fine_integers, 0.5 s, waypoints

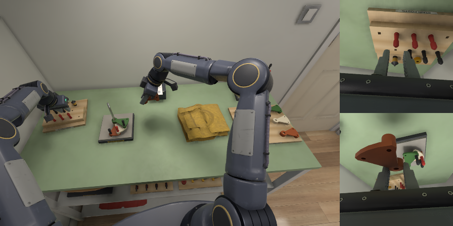R 608 -47 190, 14 45 -88, -95 31 1, 25. L 727 345 105, 40 -2 -91, 5 100 0, 25. Base. Head -15 49. Camera 49 -20 728, 63 -17 -76, -27 -96 0
60775,-4684,18973,-15967,21976,4086,2498,72679,34517,10489,686,27247,-126,2548,0,0,0,-2691,8588

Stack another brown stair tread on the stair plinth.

62936,10873,22895,-15607,19817,5823,1509,72688,34576,10427,686,27247,-126,2548,12,-2,-2,-2689,8589
